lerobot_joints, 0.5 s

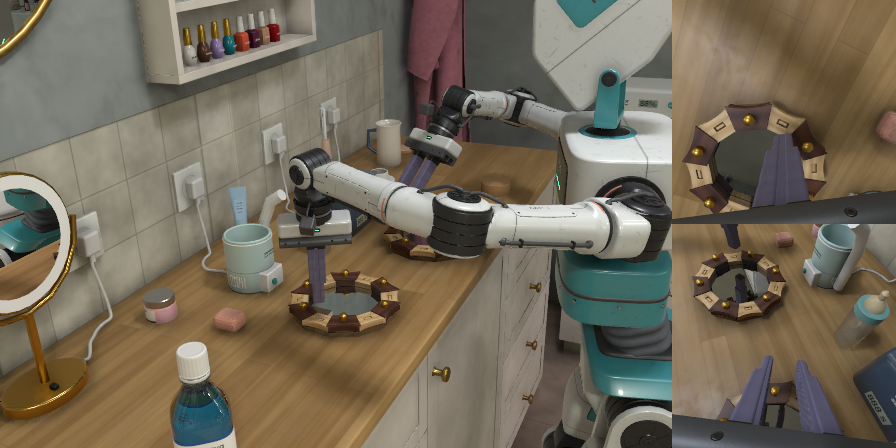R joints 89 61 -72 126 -94 67 21, 469 -130 134, 45 46 -77, 71 -70 0, 29. L joints 102 31 -96 66 -77 90 -39, 584 206 74, 3 -10 -99, 96 27 1, 0. Torso joints 394. Base. Camera 276 1338 715, 21 -90 -39, -98 -21 -5
{"right_j1.pos": 89.2, "right_j2.pos": 61.1, "right_j3.pos": -71.7, "right_j4.pos": 125.7, "right_j5.pos": -94.0, "right_j6.pos": 66.9, "right_j7.pos": 21.3, "right_grip.pos": 22, "left_j1.pos": 102.0, "left_j2.pos": 31.4, "left_j3.pos": -96.0, "left_j4.pos": 66.5, "left_j5.pos": -77.1, "left_j6.pos": 89.6, "left_j7.pos": -39.4, "left_grip.pos": 0, "t1.pos": 393.5, "forward.pos": 0.0, "left.pos": 0.0, "turn_left.pos": 0.0}

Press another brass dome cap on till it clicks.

{"right_j1.pos": 89.1, "right_j2.pos": 61.1, "right_j3.pos": -71.8, "right_j4.pos": 125.7, "right_j5.pos": -94.1, "right_j6.pos": 66.9, "right_j7.pos": 21.4, "right_grip.pos": 22, "left_j1.pos": 101.4, "left_j2.pos": 41.7, "left_j3.pos": -96.3, "left_j4.pos": 83.4, "left_j5.pos": -78.4, "left_j6.pos": 87.3, "left_j7.pos": -33.0, "left_grip.pos": 0, "t1.pos": 393.9, "forward.pos": 0.0, "left.pos": 0.0, "turn_left.pos": 0.0}
